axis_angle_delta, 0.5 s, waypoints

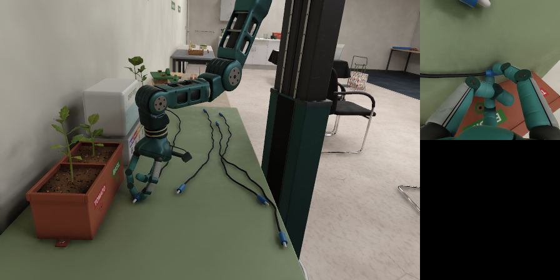R 494 217 14, 36 35 -86, 62 60 50, 23, tips 0 30 107, 13 7 154, -13 7 154. Base. Camera 569 896 434, -33 -87 -37, -94 34 5

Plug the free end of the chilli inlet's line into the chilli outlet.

position: 0.0 0.0 2.9; gripper: 0.8; thumb: 0.0 0.0 0.0; index: -1.3 -0.7 -0.7; middle: 0.8 -0.5 -0.5
base: 0.0 0.0 0.0
